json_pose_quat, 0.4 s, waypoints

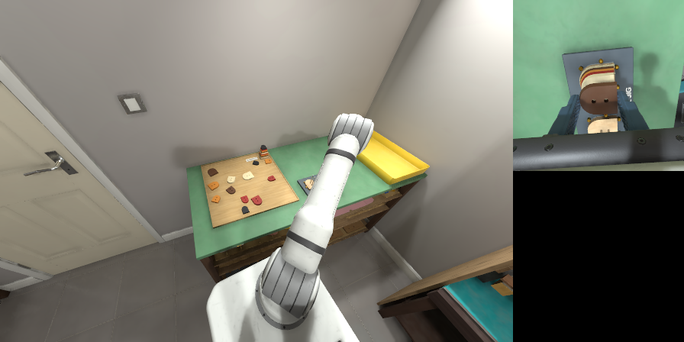R 442 -554 910, 0 0 -100, -100 9 0, 49. Base. Head -25 45. Camera -3 116 1578, 64 -30 -71, -42 -91 0
{"arm": {"position": [0.442, -0.554, 0.910], "rotation": [0.000, -0.674, 0.739, 0.000], "gripper": 0.049}, "base": [0.000, 0.000, 0.000], "head": [-0.434, 0.785]}

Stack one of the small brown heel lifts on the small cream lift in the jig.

{"arm": {"position": [0.441, -0.554, 0.905], "rotation": [0.000, -0.680, 0.734, -0.001], "gripper": 0.040}, "head": [-0.449, 0.787]}
